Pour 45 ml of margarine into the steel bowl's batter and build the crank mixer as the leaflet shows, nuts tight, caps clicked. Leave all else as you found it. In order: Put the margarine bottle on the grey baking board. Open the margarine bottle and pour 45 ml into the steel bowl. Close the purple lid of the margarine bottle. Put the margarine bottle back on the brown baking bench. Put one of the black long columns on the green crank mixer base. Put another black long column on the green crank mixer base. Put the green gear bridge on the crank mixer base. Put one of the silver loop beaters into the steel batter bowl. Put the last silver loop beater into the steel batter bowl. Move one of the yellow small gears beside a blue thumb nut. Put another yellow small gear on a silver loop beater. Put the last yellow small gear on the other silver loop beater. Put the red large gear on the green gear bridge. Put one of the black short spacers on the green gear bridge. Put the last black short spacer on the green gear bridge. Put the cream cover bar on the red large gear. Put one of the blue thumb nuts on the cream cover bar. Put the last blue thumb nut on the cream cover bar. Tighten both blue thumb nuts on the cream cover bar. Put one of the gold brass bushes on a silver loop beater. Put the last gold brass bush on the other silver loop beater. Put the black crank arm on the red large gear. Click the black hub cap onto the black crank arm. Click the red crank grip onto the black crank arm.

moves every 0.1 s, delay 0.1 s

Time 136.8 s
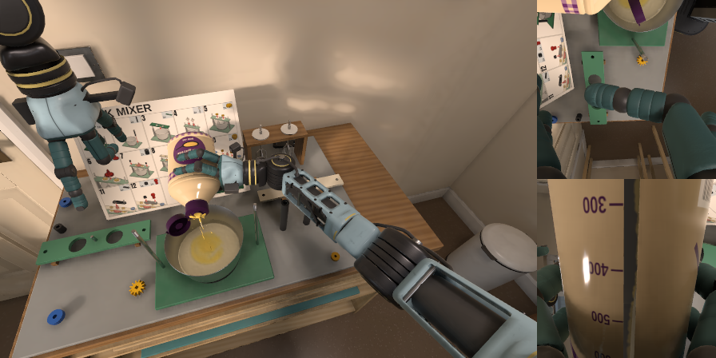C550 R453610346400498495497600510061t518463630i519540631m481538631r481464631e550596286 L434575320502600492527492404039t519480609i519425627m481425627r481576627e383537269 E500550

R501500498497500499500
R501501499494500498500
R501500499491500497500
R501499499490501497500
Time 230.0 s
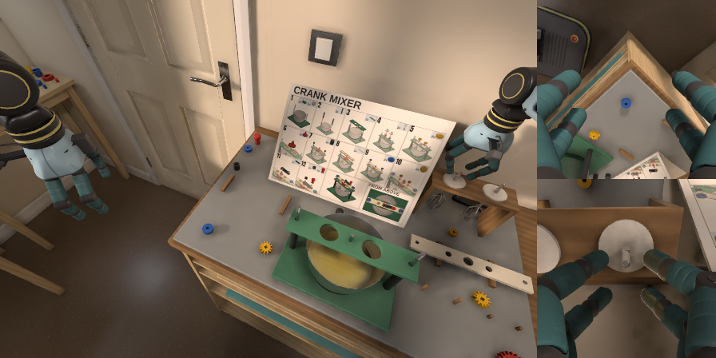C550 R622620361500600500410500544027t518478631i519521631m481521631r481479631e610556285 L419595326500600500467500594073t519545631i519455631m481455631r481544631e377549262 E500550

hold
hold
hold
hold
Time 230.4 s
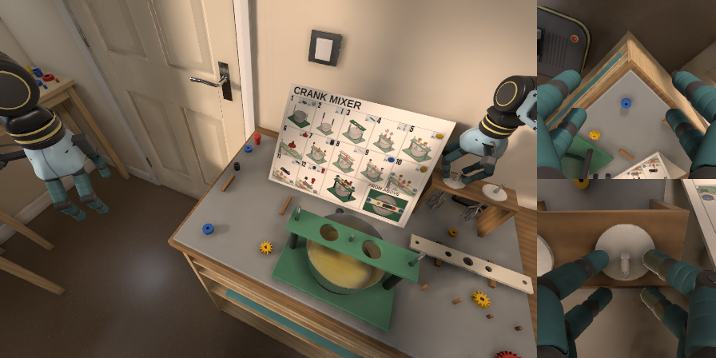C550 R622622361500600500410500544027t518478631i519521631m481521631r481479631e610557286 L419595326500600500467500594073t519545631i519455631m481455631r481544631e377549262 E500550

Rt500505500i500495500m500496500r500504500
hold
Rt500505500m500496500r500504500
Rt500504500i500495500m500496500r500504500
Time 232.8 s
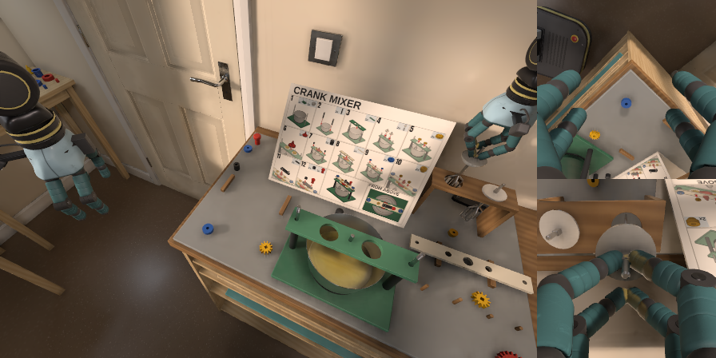C550 R622593361500600501410499543002t518491630i519509630m481506630r481495630e610547285 L419595326500600500467500594073t519545631i519455631m481455631r481544631e377549262 E500550

R474464480e511486486
R461479470 Le501496501
R452491463499500500500
R448496460
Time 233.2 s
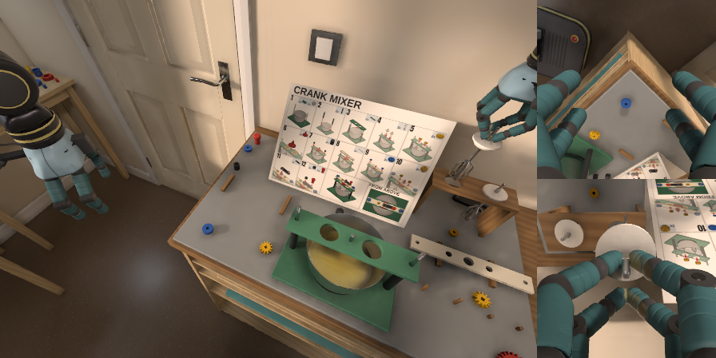C550 R610583352501600501410500543002t518491630i519509630m481506630r481495630e616543276 L419595326500600500467500594073t519545631i519455631m481455631r481544631e377548262 E500550

R447498460
R447499460
R446499460
R447498460
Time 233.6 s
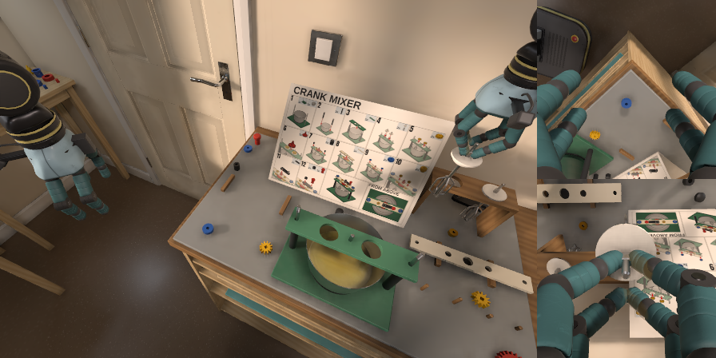C550 R591583339501600501410501543002t518491630i519509630m481506630r481495630e621545270 L419595326500600500467500594073t519545631i519455631m481455631r481544631e377548262 E500550

R447498460
R447498460
R447498460
R448498461e495495508
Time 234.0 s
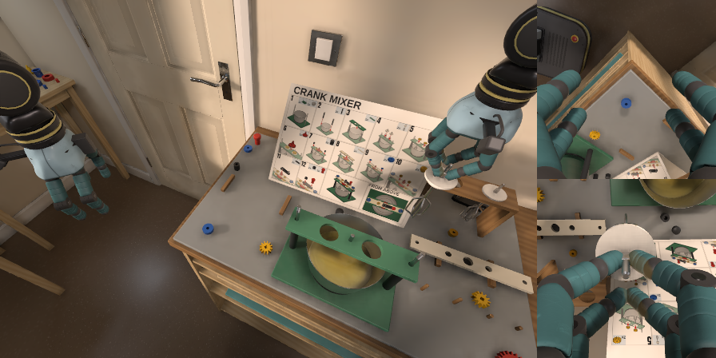C550 R573582325501600501410501544002t518491630i519509630m481506630r481495630e621545269 L419595326500600500467500594073t519545631i519455631m481455631r481544631e377548262 E500550

R453498465e493491510
R461499470e493494511
R473499479499499501500e494495509
R485500488
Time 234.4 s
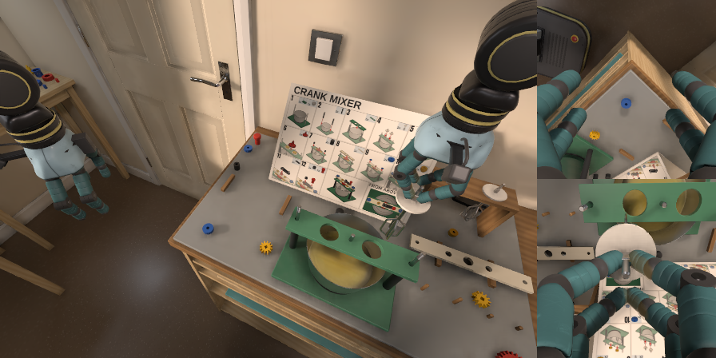C550 R559581316501600501410501543002t518491630i519509630m481506630r481495630e619542272 L419595326500600500467500594073t519545631i519455631m481455631r481544631e377548262 E500550

hold
R499500498499500501500
hold
hold
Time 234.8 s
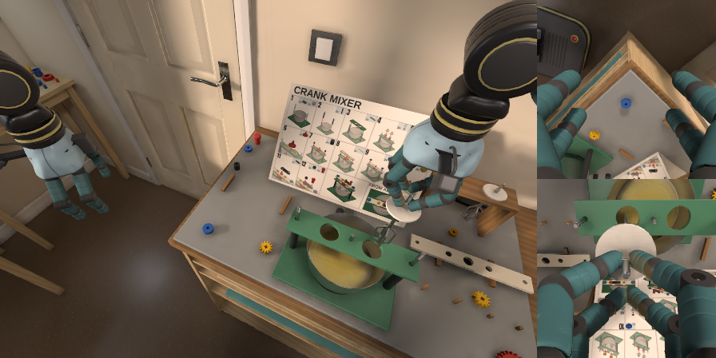C550 R557581314501600500410501543002t518491630i519509630m481506630r481495630e619542273 L419595326500600500467500594073t519545631i519455631m481455631r481544631e377548262 E500550

R499508498
R498515498
R498517498500501500500
R499513498
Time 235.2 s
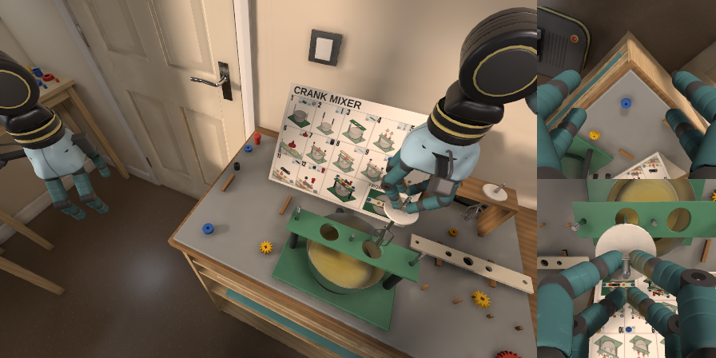C550 R556585314500600500410501543002t518491630i519509630m481506630r481495630e619543273 L419595326500600500467500594073t519545631i519455631m481455631r481544631e377548262 E500550

R500509499
R501507499
R501505499
hold
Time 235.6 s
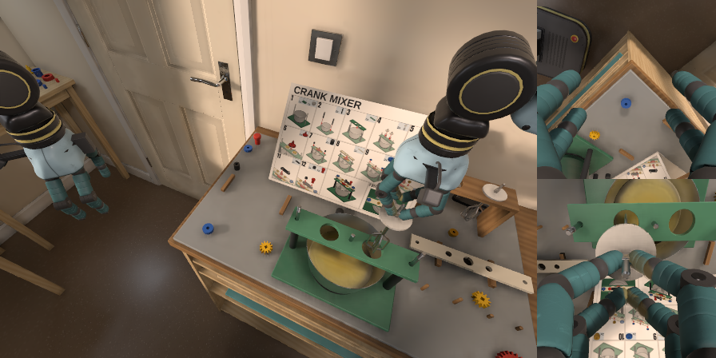C550 R556588314500600500410501544002t518491630i519509630m481506630r481495630e619544272 L419595326500600500467500594073t519545631i519455631m481455631r481544631e377548262 E500550

hold
hold
R500511499
R500524499
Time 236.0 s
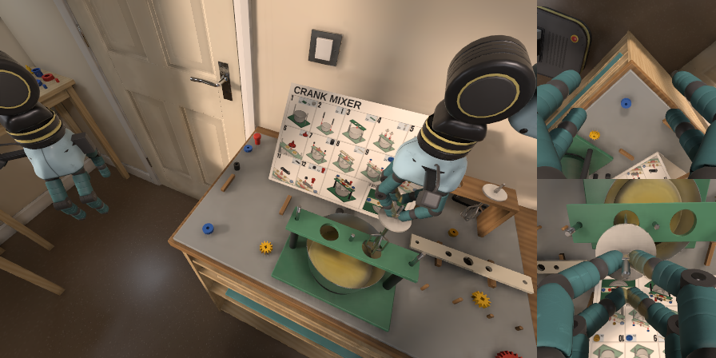C550 R556590314500600500410501544002t518491630i519509630m481506630r481495630e619545272 L419595326500600500467500594073t519545631i519455631m481455631r481544631e377548262 E500550

R500535498
R500538498
R501539498501499500500
R501539499
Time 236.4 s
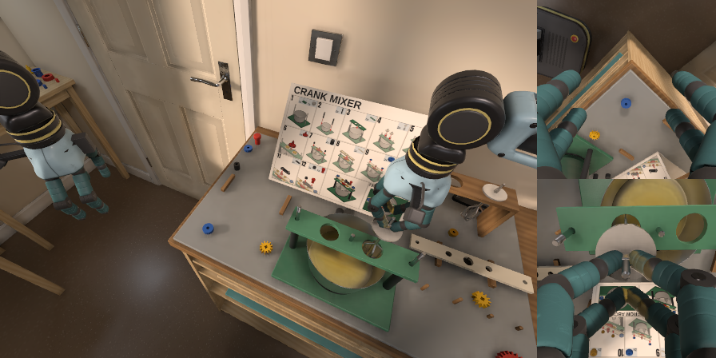C550 R556603314501600500410501543002t518491630i519509630m481506630r481495630e620549272 L419595326500600500467500594073t519545631i519455631m481455631r481544631e377548262 E500550

R500536498
R500530498
R500519498
hold
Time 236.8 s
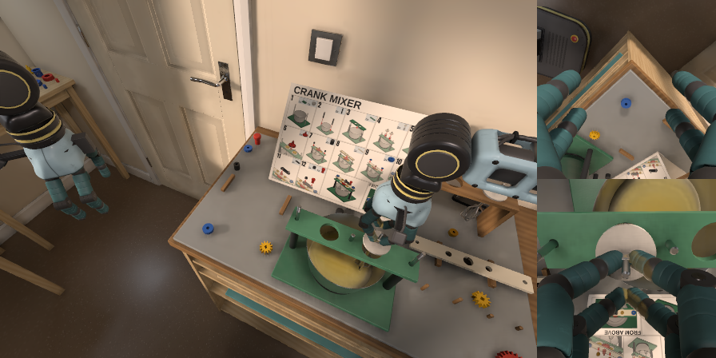C550 R556614314501600500410501543002t518491630i519509630m481506630r481495630e620553272 L419595326500600500467500594073t519545631i519455631m481455631r481544631e377548262 E500550

hold
hold
hold
hold
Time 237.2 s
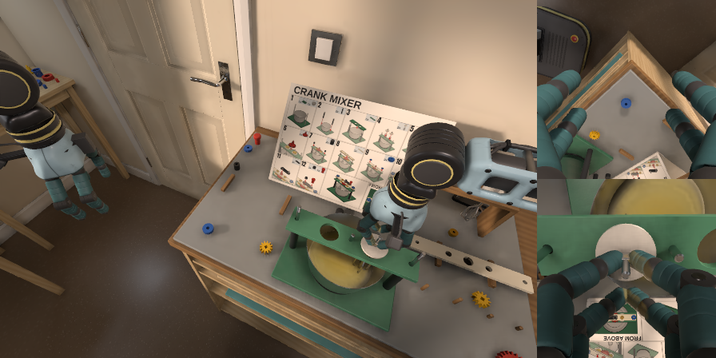C550 R556615314500600500410500543002t518491630i519509630m481506630r481495630e620553272 L419595326500600500467500594073t519545631i519455631m481455631r481544631e377548262 E500550

hold
hold
hold
hold
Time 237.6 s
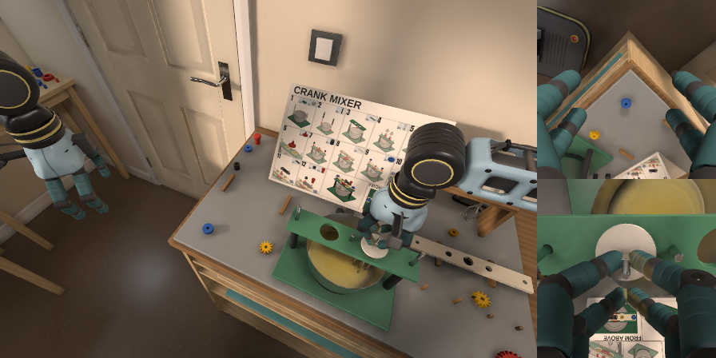C550 R556615314500600500410500543002t518491630i519509630m481506630r481495630e620553272 L419595326500600500467500594073t519545631i519455631m481455631r481544631e377548262 E500550

hold
hold
hold
hold
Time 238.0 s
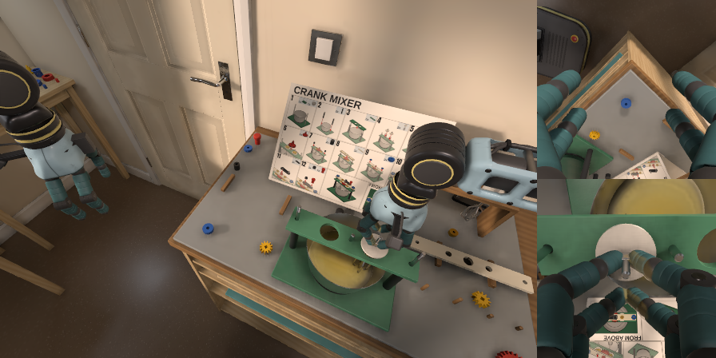C550 R556615314500600500410500543002t518491630i519509630m481506630r481495630e620553272 L419595326500600500467500594073t519545631i519455631m481455631r481544631e377548262 E500550

hold
hold
hold
hold
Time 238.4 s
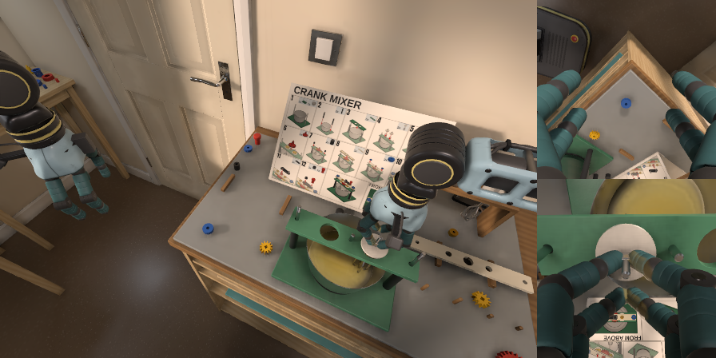C550 R556615314500600500410500543002t518491630i519509630m481506630r481495630e620553272 L419595326500600500467500594073t519545631i519455631m481455631r481544631e377548262 E500550

hold
hold
hold
hold
